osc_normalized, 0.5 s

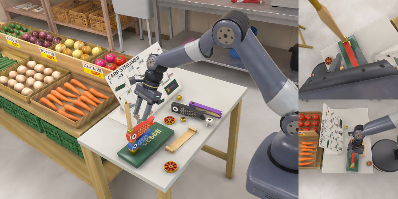R 623 148 193, 12 49 -86, 97 -23 1, 46. Base. Camera -28 836 948, 53 -61 -59, -80 -60 -10

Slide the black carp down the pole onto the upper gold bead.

[-0.047, -0.532, -0.098, 0.193, -0.159, -0.499, 0.16, 0.000, 0.000, 0.000]
